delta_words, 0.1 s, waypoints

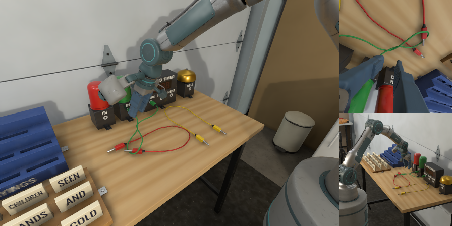R -122 363 552, -36 93 8, -49 -11 -86, 29. Base. Camera 471, 2 55 84, 100 -4 0

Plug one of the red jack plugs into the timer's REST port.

R right 25 down 19 near 77 ccw 22 B500500500
